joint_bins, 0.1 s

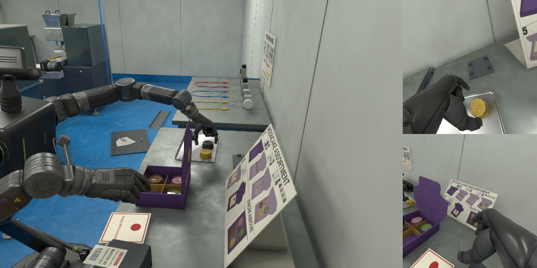R joints 86 71 -53 100 98 -55 21, 562 -288 212, 18 49 -85, 93 19 31, 48, tips 15 4 125, 15 90 126, 6 44 74, -10 41 66, -21 39 60. L joints 111 41 -102 67 79 -56 50, 713 293 81, 5 -17 -98, -96 -26 0, 48, tips 15 -3 124, 15 -90 125, 6 -43 74, -10 -40 66, -22 -39 59. Torso joints 178. Base. Camera 782 -867 656, -7 91 -42, 100 9 2

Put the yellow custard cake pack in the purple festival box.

128 128 128 128 128 128 128 128 128 128 128 128 128 128 128 128 128 128 128 128 128 128 128 125 129 128 130 125 131 130 112 128 127 128 128 129 128 128 128 128 128 128 128 128 128 128 128 128 128 128
